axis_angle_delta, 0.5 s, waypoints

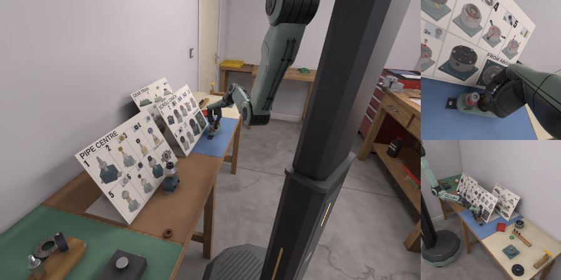R 599 -251 75, 4 1 -100, 99 10 4, 7, tips 13 41 147, 32 67 150, 4 67 149, -13 52 67. Base. Camera -276 648 654, 62 -62 -49, -69 -72 3

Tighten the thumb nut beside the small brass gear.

position: 0.1 0.0 0.0; rotation: -0.05 -0.05 -1.00 1.7; gripper: 0.0; thumb: 1.5 3.4 -1.5; index: -0.6 -1.9 -0.8; middle: 0.2 -1.5 -0.8; ring: 0.0 -0.1 0.0
base: 0.0 0.0 0.0
